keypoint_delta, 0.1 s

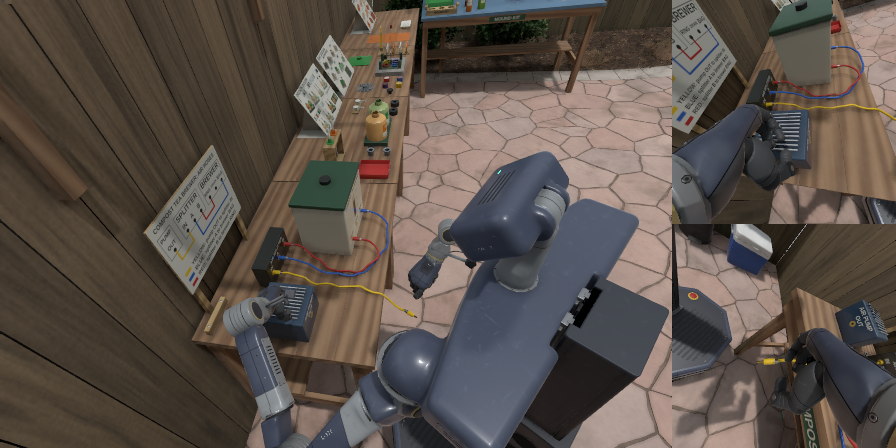R 157 1024 661, -3 99 11, -72 6 -69, 14, tips 18 26 106, 17 68 107, 6 43 74, -10 40 66, -21 40 59. L -252 845 519, 28 96 8, 27 0 -96, 6, tips 18 -32 107, 18 -62 108, 6 -43 74, -4 -39 67, -29 -38 57. Base. Camera 1868, -10 71 70, 99 14 0

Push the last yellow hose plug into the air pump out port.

R496520489483497515484497502t500499500i500501500m499500500l500500500 L500500500501500496499500505t500500500i500500500m499500499r503500500l499499502 B500500500
